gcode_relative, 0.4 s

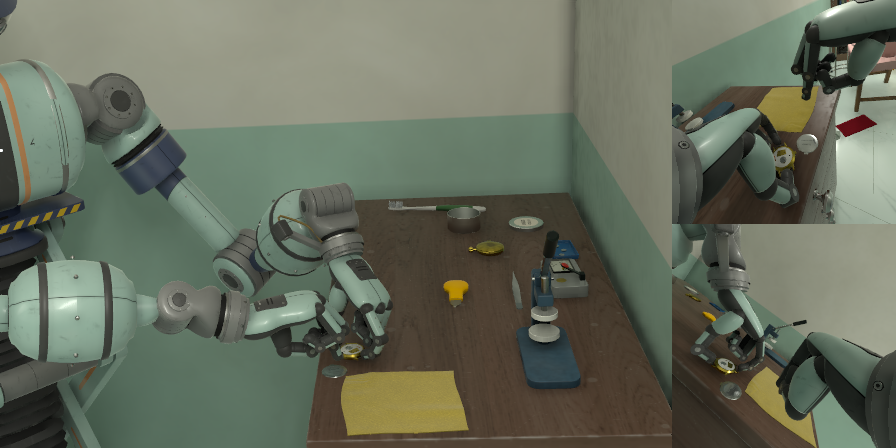R 631 199 57, 30 48 -82, 41 71 57, 0, tips 21 45 80, 17 48 125, 6 44 75, -10 40 66. L 574 276 5, -1 -24 -97, -100 -1 1, 27, tips 16 -19 107, 16 -76 108, 6 -45 63, -11 -43 56. Camera 1538 -554 680, -71 61 -35, 66 75 -6

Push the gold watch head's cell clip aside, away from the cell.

T1 G91 G1 X-27.3 Y6.8 Z-6.5 A11.7 B6.2 C8.0 S0.0
T2 G91 G1 X0.0 Y0.0 Z0.0 A0.0 B0.2 C-0.1 S11.9
